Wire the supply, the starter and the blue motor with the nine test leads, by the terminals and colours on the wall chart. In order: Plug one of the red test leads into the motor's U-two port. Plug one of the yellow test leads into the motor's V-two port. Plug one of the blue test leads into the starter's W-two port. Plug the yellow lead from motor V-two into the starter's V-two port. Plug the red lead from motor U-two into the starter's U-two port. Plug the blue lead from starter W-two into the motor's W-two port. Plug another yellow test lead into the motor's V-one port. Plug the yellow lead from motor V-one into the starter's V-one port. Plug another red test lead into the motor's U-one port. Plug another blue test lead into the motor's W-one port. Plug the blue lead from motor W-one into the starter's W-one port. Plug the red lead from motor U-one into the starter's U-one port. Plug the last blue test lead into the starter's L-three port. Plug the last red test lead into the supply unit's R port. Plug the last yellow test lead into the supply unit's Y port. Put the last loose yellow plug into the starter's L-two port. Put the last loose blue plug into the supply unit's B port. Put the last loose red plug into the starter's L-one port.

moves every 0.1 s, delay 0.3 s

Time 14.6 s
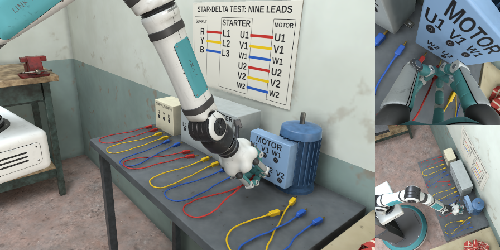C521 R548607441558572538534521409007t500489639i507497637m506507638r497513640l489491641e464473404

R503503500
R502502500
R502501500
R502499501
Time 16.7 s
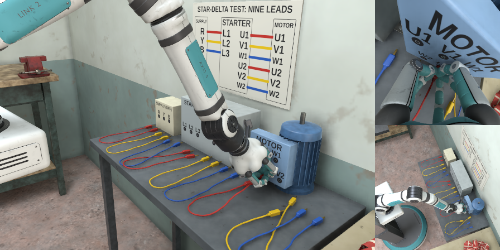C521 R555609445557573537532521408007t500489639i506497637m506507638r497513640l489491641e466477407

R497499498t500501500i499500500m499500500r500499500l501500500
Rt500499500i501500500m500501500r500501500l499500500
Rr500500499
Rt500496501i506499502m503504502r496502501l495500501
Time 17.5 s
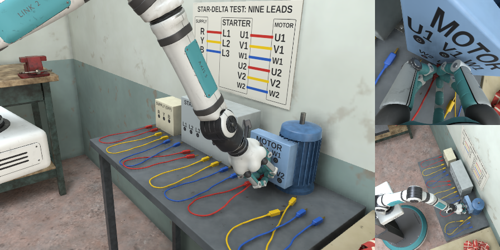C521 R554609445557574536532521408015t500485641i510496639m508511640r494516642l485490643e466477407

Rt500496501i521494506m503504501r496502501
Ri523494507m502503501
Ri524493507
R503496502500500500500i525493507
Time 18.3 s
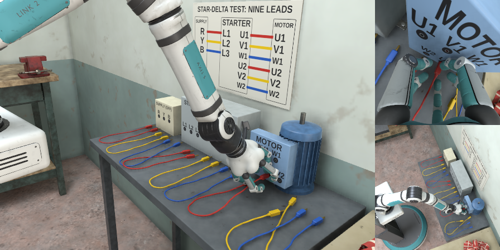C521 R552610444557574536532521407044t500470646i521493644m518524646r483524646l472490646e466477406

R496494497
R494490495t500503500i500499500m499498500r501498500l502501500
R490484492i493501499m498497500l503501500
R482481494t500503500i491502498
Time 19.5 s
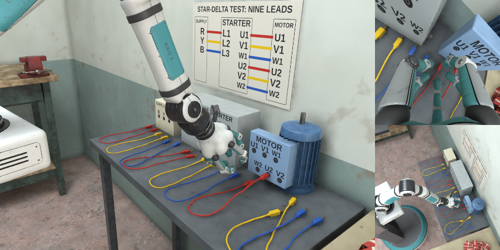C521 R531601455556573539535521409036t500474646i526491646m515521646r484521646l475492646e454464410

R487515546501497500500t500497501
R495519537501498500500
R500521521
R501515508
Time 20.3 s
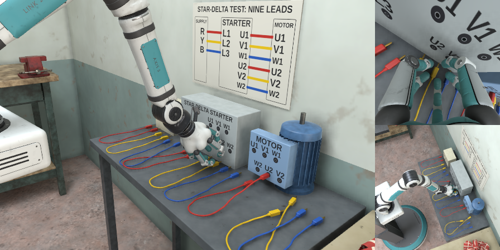C521 R520611483555572542540522411037t500473647i526492647m516521646r484521646l475491646e451473430

hold
hold
R500499499
R501499499
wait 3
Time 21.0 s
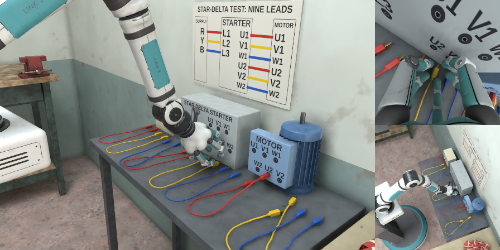C521 R520611483555572542540522411037t500473647i526492647m516521646r484521646l475491646e452474430

R502506498500499500500
R504512498500498499500
R504513498
R503509499t500502500i498500500m499499500r501499500l501501500
R502505500t500501500
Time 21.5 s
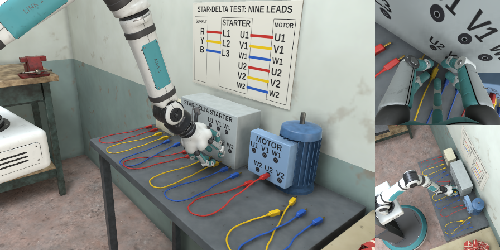C521 R521612483555572542540522411037t500473647i526492647m516521646r484521646l475491646e452475430

R501503500t500507497i490503496m494492496r504493497l507504497
R500503500t500515492i479507488m487483489r511484490l518507490
R500503499t500517491i476508486m486480486r513481487l521508488
R500501499t500518490i476508483m485479483r515477483l524510483
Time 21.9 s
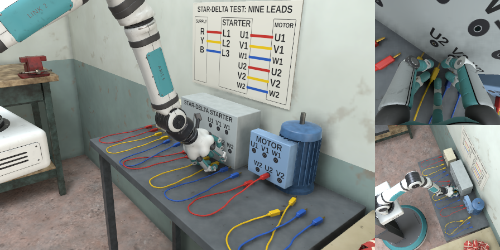C521 R522616483555572543542521412034t500474647i525492647m515521646r487520646l477491645e455478431

Rt500511494i485505490m491487490r510480486l518511487
R500500500t500503499i495503497m495493496r504487493l510509493
Ri495503497l510510493
R501499501t500512491i484506486m489484485r511478481l521514482
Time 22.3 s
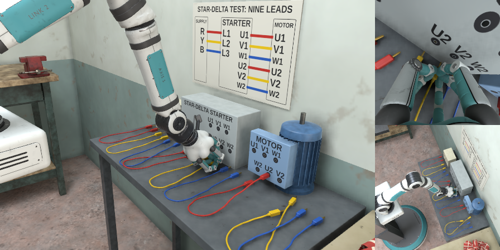C521 R522618483554572543541521412008t500488640i507497638m505508639r495513641l488491641e455479431

R500496500t500513491
R496488496
R492479491t500511492i485506487
R493472480
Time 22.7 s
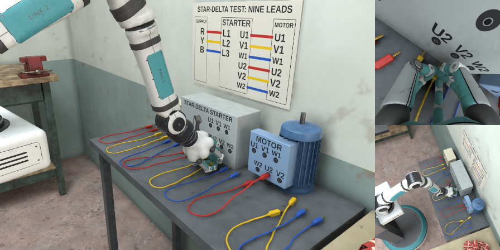C521 R522618483554572543541521411008t500488640i507497638m505508639r495513641l488491641e455480431

R498470470500501500500
R507474461
R516480456500502500500
R524489454
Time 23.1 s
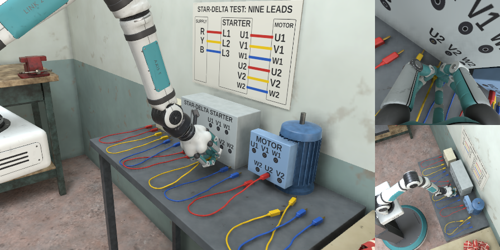C521 R520611479555572543542521412006t500489640i506497637m505507639r496513641l489491641e452472427

R530495455500502500500
R532499456
R532499457500502500500
R531499456500502500500
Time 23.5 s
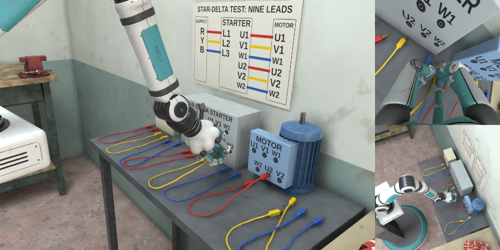C521 R526602461556572542540521411006t500489640i506497637m505507639r496513641l489491641e452465415

R531499458500502500500
R528503465500502500500
R525508476
R521511491
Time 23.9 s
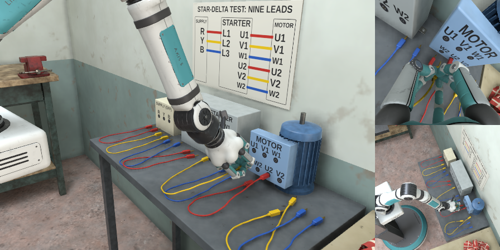C521 R540602442557572541537521410006t500489640i506497637m505507639r496513641l489491641e459467404

R516511502500501500500r510478482
R508507504
hold
hold
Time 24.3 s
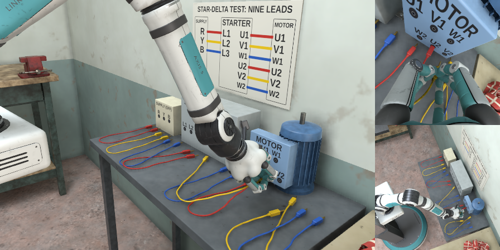C521 R551605432557572540536522409006t500489640i506497637m505507639r496513641l489491641e465472398

hold
hold
hold
R499499501
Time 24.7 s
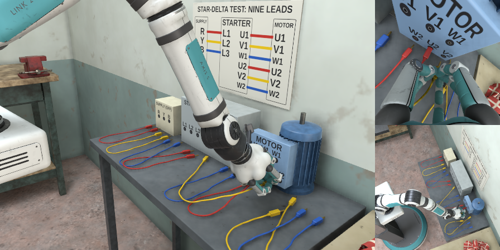C521 R554607433557572539535522409006t500489640i506497637m505507639r496513641l489491641e466475399

hold
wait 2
R504499503501500498500
R509499506502501497500
R509501505
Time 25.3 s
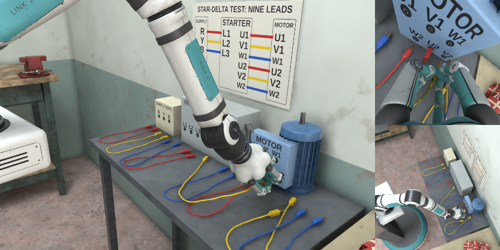C521 R554607433557572539535522409006t500489640i506497637m505507639r496513641l489491641e466475399

R505503502
R502504500500500499500
R502502500
R502500500
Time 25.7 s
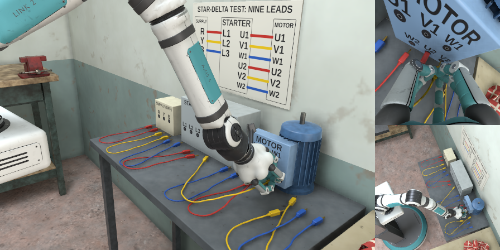C521 R557608435559570540535522409006t500489640i506497637m505507639r496513641l489491641e467477400

R503499502
R504499503
R504499503
hold
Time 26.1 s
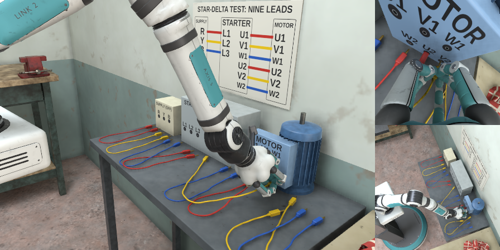C521 R558609435560569540535522409006t500489639i506497637m505507639r496513641l489491641e468478400

hold
hold
R503499503
R506499505
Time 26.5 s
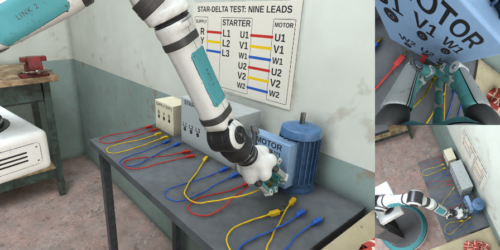C521 R559609436560569540535522409006t500489639i506497637m505507639r496513641l489491641e469479400

R508500506502500498500
R508500507503500496500
R507499505
Ri485506488
R501498501499500501500
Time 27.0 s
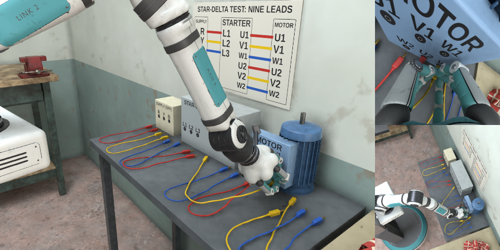C521 R560609437560569540535523409006t500489639i506497637m505507639r496513641l489491641e469480401

R498498498498500502500
R497498498
hold
hold
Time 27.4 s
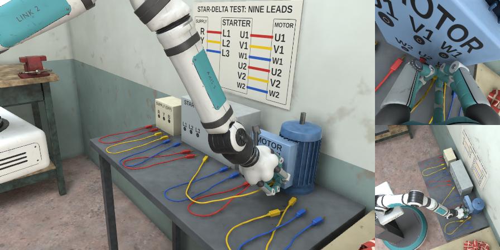C521 R561609437561568541535523409006t500489639i506497637m505507638r496513641l489491641e470480401

Rt500506496i492503494m494492493r505488492l511507492
Rt500501500i499500500m500499500r500499500l501500500
Rt500499500i501500500m500501500r500501500l499500500
hold
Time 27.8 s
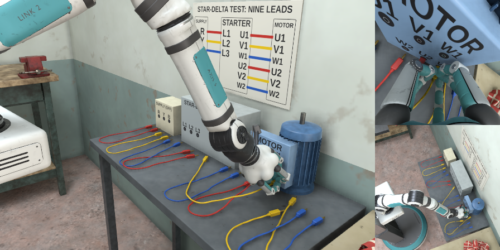C521 R561609437560569540535522409006t500489639i506497637m505507639r496513641l489491641e469480401

Rt500496501i506498502m503504502r496503501l496500501
Rt500488504i514496506m508511505r491507503l489500503
Rt500487505i517495507m509512506r490508504l488499504
Rt500488504i518495507m508511505r491507503l488500504
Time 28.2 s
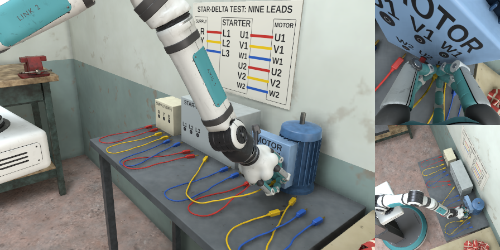C521 R560609437560569540535522409012t500486641i508496638m507509640r495515642l487490642e469480401

R501498501500499500500i519495507m505507503
Rt500496501i521494506m503504501r497502501l495501501
R502497502500500500500i523494507r498501501
Ri524493506m501502500
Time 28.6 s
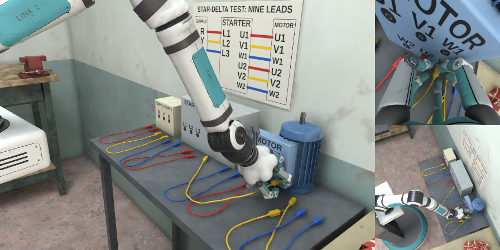C521 R560610437560569540535522409038t500472646i516494642m515521646r485523646l475490646e469480401

R502496502t500498501i525493506
R502496502i526493506
R501496501i527493506
R499497500i526493505
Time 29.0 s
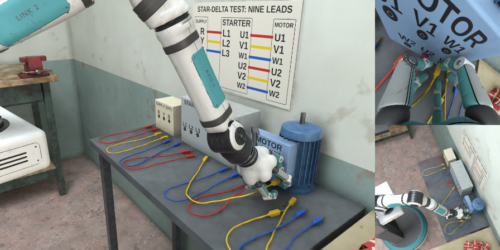C521 R559610436560569540535522409043t500471646i520493644m517524646r483524647l471490646e469480401

R497496499i525493504
R496495497t500498500i522493503
R493490495t500503500i500499501m499498500r502497500l503501500
R489484492t500504500i494500500m498497501
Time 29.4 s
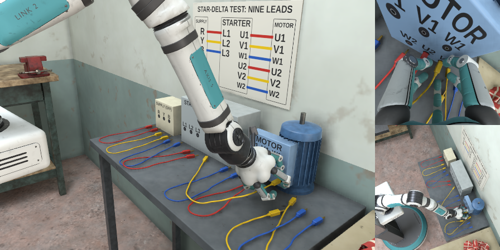C521 R558610435560569540535523409044t500470647i531491647m518525646r482524647l471490646e469479400

R482480494i490502498m498497500r502498500
R473481501i490503498
R468486514499499501500t500502499i495502498m499498499r502498499l501501499
R467493529499498501500t500501500i495502500m500499500r500500499l500500501
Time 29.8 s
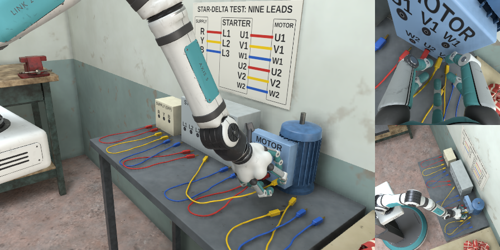C521 R554605433560569540535522409040t500472647i535489648m517523647r484522647l473491646e466475399

R467498540499498501500i497501500
R467499543500498501500t500499500r499501500
R469500544500498501500l501500500
R472503545
